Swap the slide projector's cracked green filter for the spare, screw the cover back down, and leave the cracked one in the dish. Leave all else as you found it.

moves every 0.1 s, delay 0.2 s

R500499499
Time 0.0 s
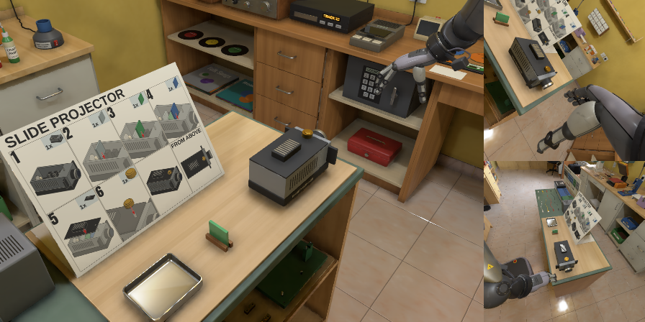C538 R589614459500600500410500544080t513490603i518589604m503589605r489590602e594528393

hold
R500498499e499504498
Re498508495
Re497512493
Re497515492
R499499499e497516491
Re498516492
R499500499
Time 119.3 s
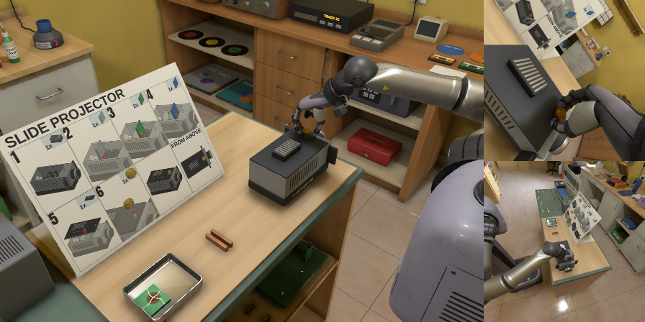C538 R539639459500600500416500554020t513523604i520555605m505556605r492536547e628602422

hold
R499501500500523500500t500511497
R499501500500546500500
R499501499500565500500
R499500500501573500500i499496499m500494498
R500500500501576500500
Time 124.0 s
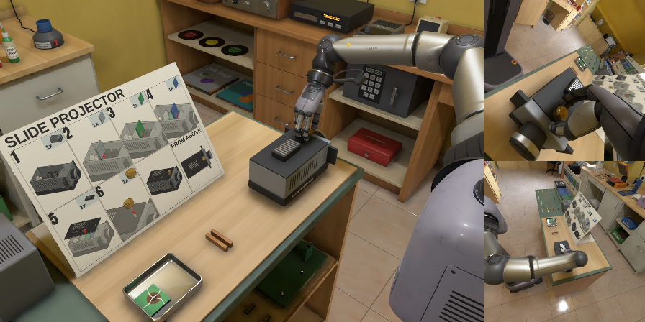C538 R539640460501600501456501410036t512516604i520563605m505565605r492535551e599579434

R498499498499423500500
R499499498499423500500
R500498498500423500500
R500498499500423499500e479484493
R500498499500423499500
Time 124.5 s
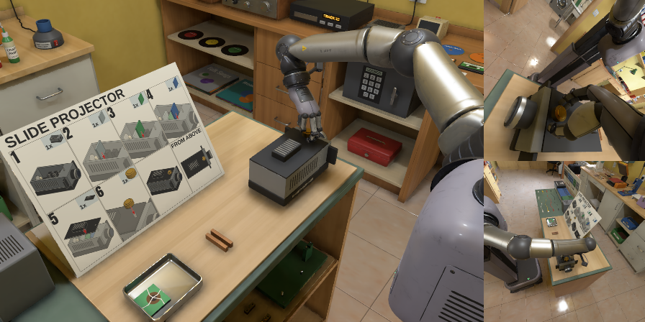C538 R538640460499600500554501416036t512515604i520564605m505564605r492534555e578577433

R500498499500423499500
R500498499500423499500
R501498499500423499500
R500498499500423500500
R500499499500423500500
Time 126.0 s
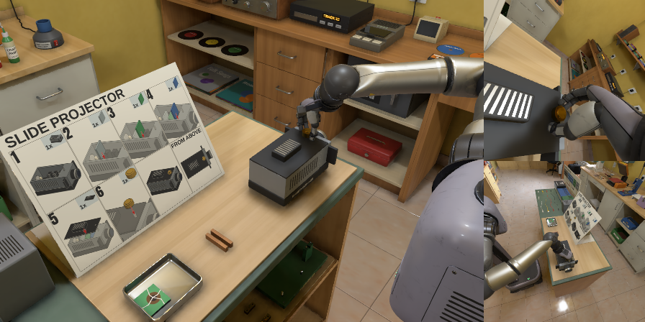C538 R538639459501600497452503588028t512519604i520560605m505560605r492534555e624595426

R501498502503468502500t500504500i500496500
R501498501502505501500t500504500
R500499500501537499500t500504500
R499500499500560499500t500504499i499498499m500498499
R499499500501571500500t501508497i499496498m500495498r500500498
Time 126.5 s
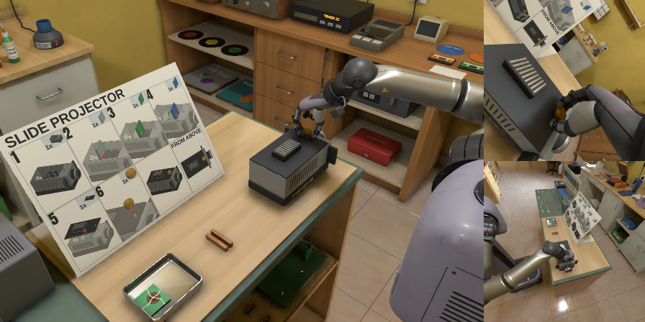C538 R539639459500600499426501567022t512522605i521556606m505559605r492534555e628602423

R499499500501576500500t502511497i498494498m500494499
R500498501502577500500i498493498m500495499r500500497
R500498500502578500500
R500498500503578500500i499493498r500500498
R500499499503578500500t500511497m500497499r500500498
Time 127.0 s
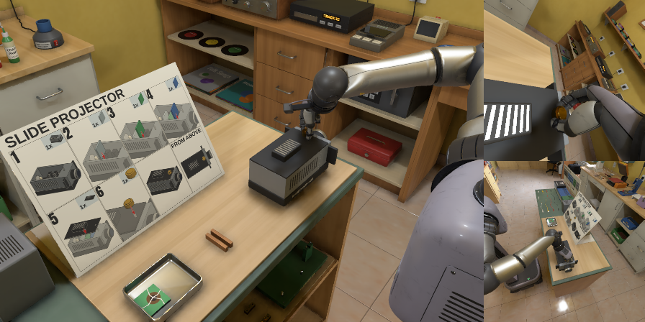C538 R539640460501600498514502599020t513523604i520555605m505556605r492534552e609577431

R500499499502578499500r500500498
R500499498501578499500
R500499498500578500500t501513496i499495499r500500498
R500499498500577500500e458503498
R500498498500577500500
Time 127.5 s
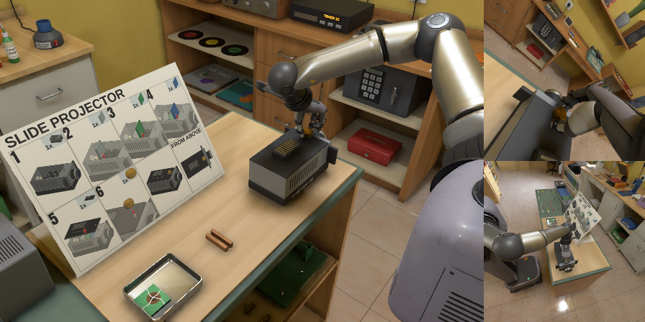C538 R539640460500600500592500539020t512523604i520554605m505556605r492534550e585570432

R500498498500577500500t501512497r500501499
R500498498500578500500
R500498498500578500500
R500498498500578500500t501511497r500501499
R500498498500577500500
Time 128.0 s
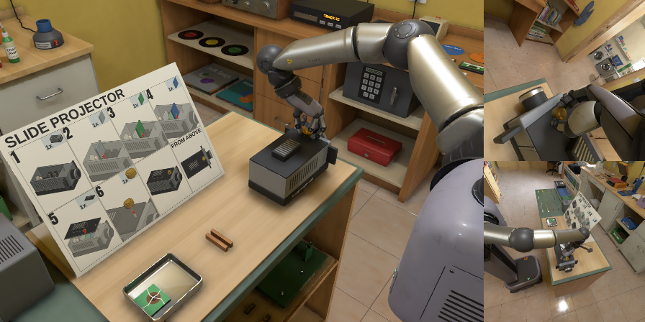C538 R539640460500600500581500441020t512523604i521555605m505556605r492535548e576574432

R500498498500577500500
R500498498500577500500
R500498498500578500500
R499498498500578501500t501507499i499496499m500499500r499501500
R499498498500578501500
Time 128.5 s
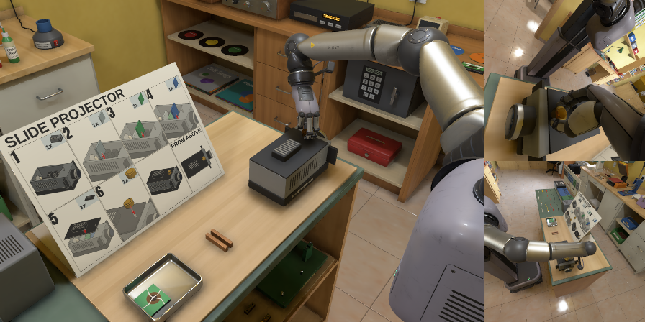C538 R539640460501600501492501400020t512523604i521555605m505556605r492536547e588577434

R500499499500578501500t501507498m500498499
R500500499499577501500
R499500498499577501500t501508498i498494498m500496498
R497499498499574502500i498492498m500494498
R496499499500557503500t502508498e536553481
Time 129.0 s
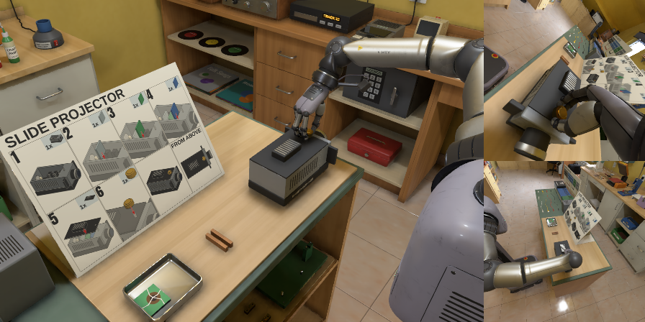C538 R539640460503600501410503456020t512525604i521557606m505559605r491536547e617585429

hold
R498498500t503510497
Rt502509497i499495498m500497499
Rt501508498i499496499m500499500
R499499500500501500500t501510498m500498500
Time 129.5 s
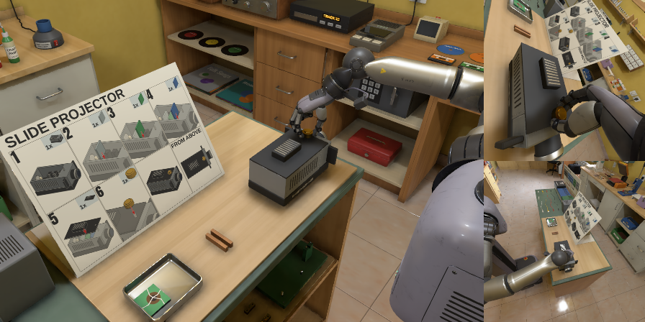C538 R539640459500600500400500504020t513523604i520555605m505556604r491536547e626598424

Rt501511497i499495498m500497499
Rt501512497i499494498
Rt501509498i499495499
Rt500503499i500498500m500499500
R499499500500497500500t500499500i500501500m500501500
R499499499500479499500t500498500i500502500m500503500
R500500499500456499500t500497500i500504500m500504500
R501500500500438499500t500496500i500505500m500505500
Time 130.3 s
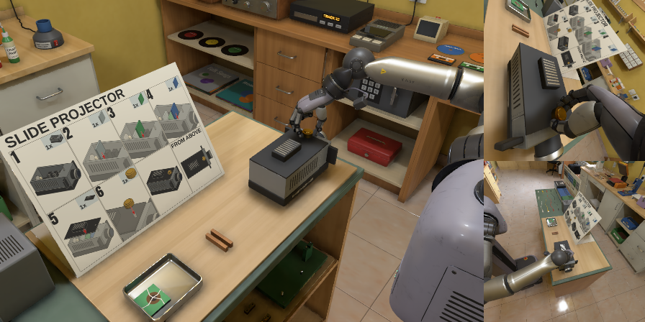C538 R539640460500600500400500500023t513521604i520556605m505558605r491536547e625597425

R500498501500429501500t500495500i500506500m500504500r500499503
R497497500499425502500r500499504
R495496499499423503500r500499504
R494498497498423503500m500501500r501499504
R495498497498423502500r501499504
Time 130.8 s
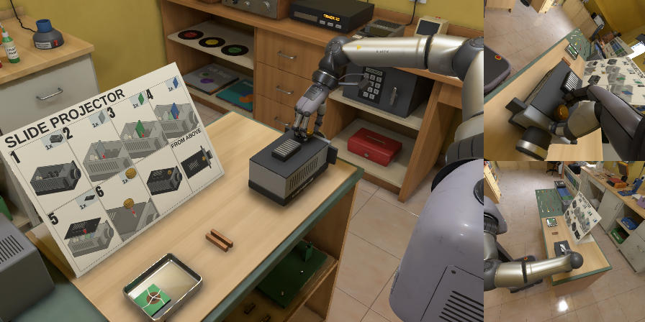C538 R540640460502600501437502422035t512516604i520563605m505563605r491535551e604578432

R497499497498423501500
R498499497499422500500r500499502
R499499498499422500500
R500499498499423500500
R500499499499423500500
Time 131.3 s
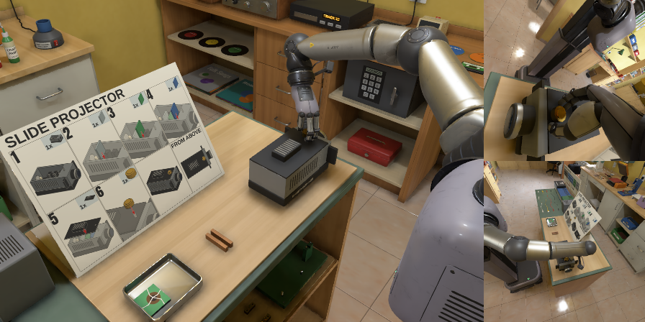C538 R538640460500600501534501406035t513515604i520563605m505564605r492534555e580576433

R500498499500423500500
R500498499500423499500
R500498499500423499500
R500498499500423499500
R500499499500423500500
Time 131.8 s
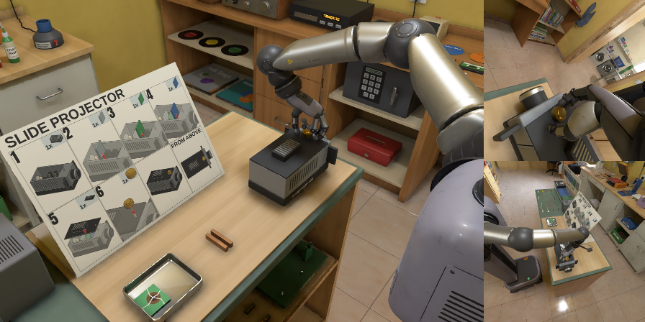C538 R539640460500600500598500481035t513515604i520563605m505564605r492534555e577571431

R500499499500423500500
R500499498500423500500
R499498498500423500500
R499498498500423500500e566516498
R499499498500423500500
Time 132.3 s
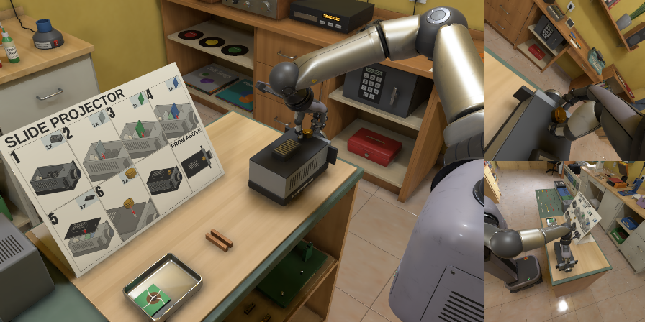C538 R539640460500600499567501574036t513515604i520563605m505564605r492534555e592567431

R500499498500424500500
R498500497501425501500
R496500496501426501500t500501500i500498500m500499500e564596481
R496500496501426501500t500510500i500490500m500491500e547590477
R499500499502426501500t500503500i500499500m500499500e531564478
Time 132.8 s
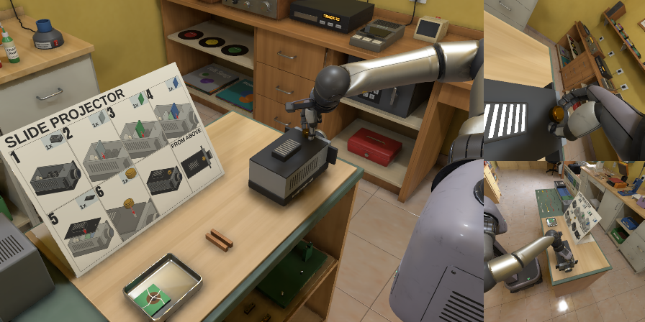C538 R539639460500600498473502596035t513515604i520563605m505564605r492534555e620587428

R502499502503441501500t500500501i500499500m500499500
Rt500503500i500495500m501500500
R501498501502498501500i500495500m501500500
R500500499501531500500t500506500i500495500m500501500
R499499499500556499500t500504499i499498499m500498500
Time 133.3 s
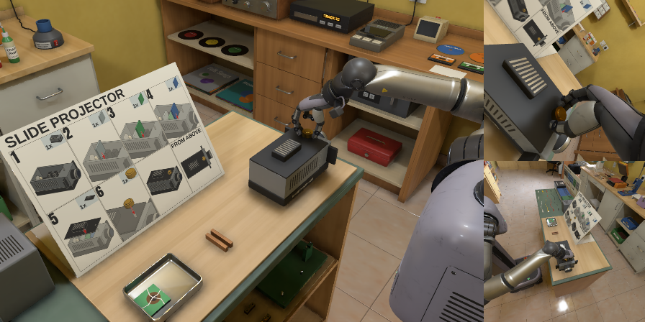C538 R539639460500600500419500559024t513521605i521556606m506560605r492534555e628603422

R499499499500569500500t501507498i499496498m500496499r500500498
R499499500501575500500t502507498i499495498m500496499
R500499501502577500500t502507498i499494498m500496499r500500497e436423521
R500498501503578500500t502508498i498493499
R500498500503578500500t501510497i498493498r500500498
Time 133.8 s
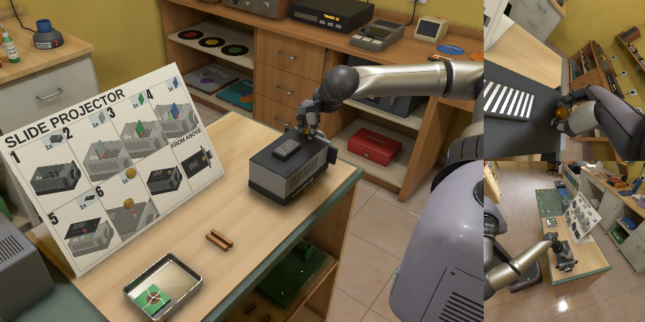C538 R538640459501600498489503599021t513524604i521556605m506558605r492534553e616584429

R500498500502578499500t500511497i498493498r500500498
R500499499502578499500t500512497r500500498
R500498498501578499500r500500498
R500498498501577500500r500500498e453506502
R500499498501577500500
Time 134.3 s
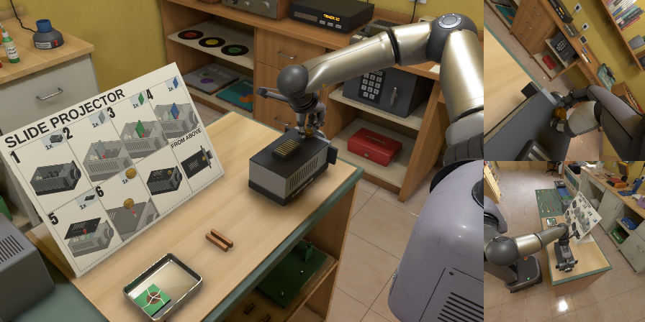C538 R538640460500600500580500560020t513523604i520555605m506557604r492534550e589569432

R500499497500577500500
R500499497500577500500r500501499
R500499497500577500500
R500498497500577500500
R500498498500577500500
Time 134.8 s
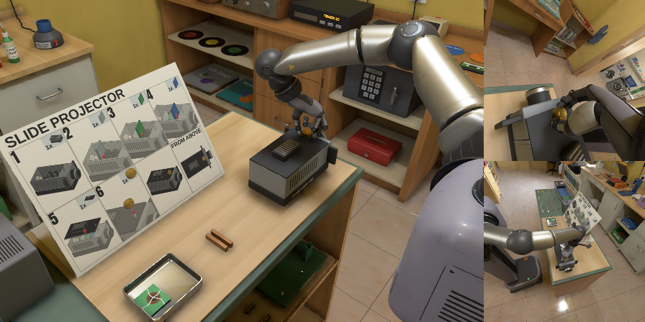C538 R539640460500600500593500463020t513523604i520555605m506557605r492534548e577575432

R500498498500578500500r500501499
R500499498500578500500
R500498498500578501500
R499498498500578501500
R499498498500578501500t500511497i499494499r500501500
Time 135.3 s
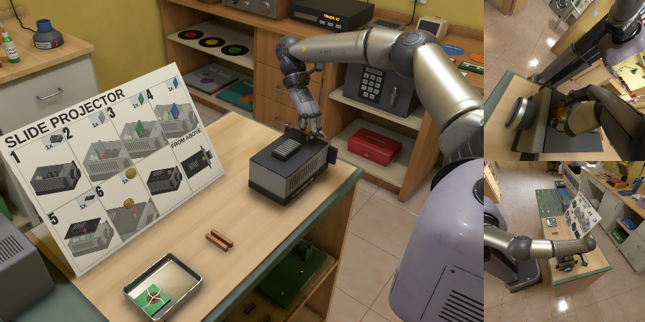C538 R539640460501600501516501401020t513523604i520555605m506557604r492535547e584579434

R499499498499578501500t500508498i499495499m500499500
R499499498499577501500
R499499498499577501500t500507498
R498499498499577501500t500508498
R497499499500577502500t501509498i499494499m499497499
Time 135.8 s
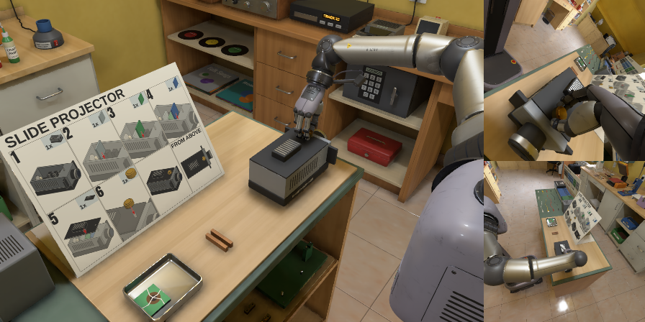C538 R539640460502600501424502435021t512524604i520556605m506558605r492536547e611583431

R497498499500561503500t502510497i499493498m499496498
R497498500500539503500
hold
Rm500497499
R498498500
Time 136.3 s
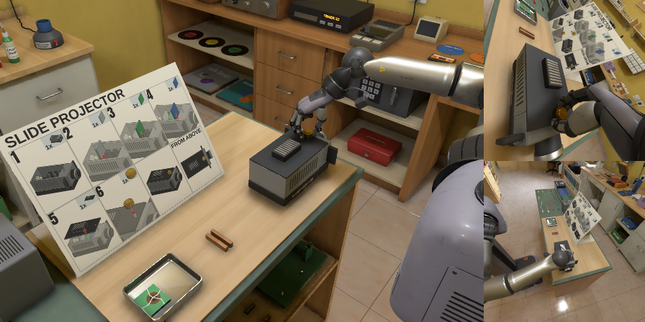C538 R539640459500600500400500503020t512523604i520555605m505557604r492536547e626597425

Rt502512497
hold
Rt501511498i499495499m500498500
Rt500505499i499498499m500499500
R499499500500499500500t500499500i500501500m500501500
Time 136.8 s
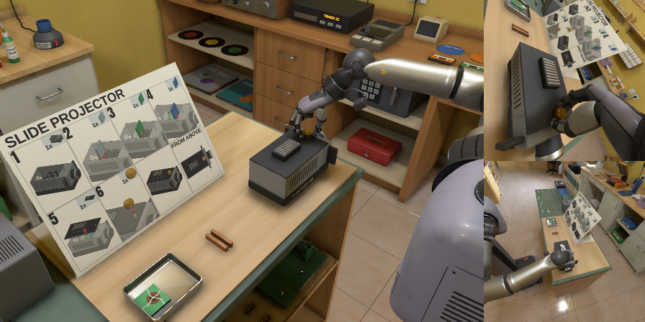C538 R539640459500600500400500505020t512523604i520555605m505557604r492536547e626597424

R499499500500483500500t500498500i500502500m500502500
R500500499500461499500t500498500i500503500m500503500
R500500500500441499500t500497500i500504500m500504500e461458521
R499499500500430500500t500495500i500506500m500504500r500499503
R497497500499425501500r500498505
R496497498499423502500t500497500m501502501r500498506
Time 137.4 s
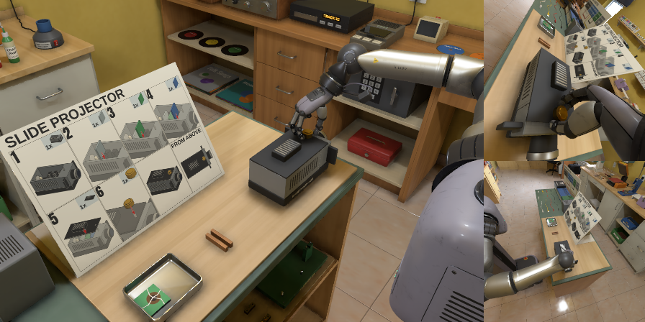C538 R540640460502600500410502457030t512518604i520560605m505561604r492536548e617587429

R496497498499422502500
R496498497498422502500r500499503
R497499497498423501500r500500502
R498499497498423500500
R499499498499423500500
